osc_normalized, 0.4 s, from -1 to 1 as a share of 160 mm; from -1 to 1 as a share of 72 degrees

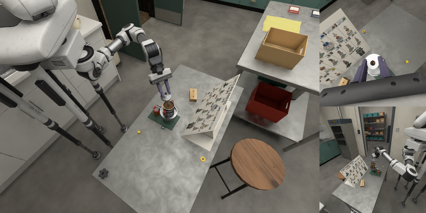R 656 -145 297, 27 -55 -79, -90 -44 0, 28. Base. Camera 646 -635 928, -3 54 -84, 100 -2 -5

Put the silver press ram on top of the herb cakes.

[0.079, -0.004, -0.094, 0.000, 0.000, 0.000, 0.63, 0.000, 0.000, 0.000]
